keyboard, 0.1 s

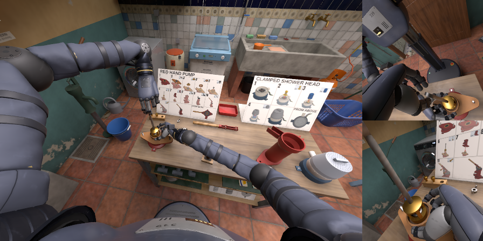R -138 572 386, -82 57 -6, -7 0 100, 37, tips 14 12 124, 15 81 125, 6 45 62, -10 43 56, -22 42 51. L -144 371 382, -1 100 0, -18 -1 98, 22, tips 15 -28 124, 24 -65 125, 6 -65 125, -10 -40 63, -22 -40 56. Base. Head 5 50. Camera 647, 0 76 64, 100 0 0

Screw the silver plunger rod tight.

R> x15 L> d1 q12
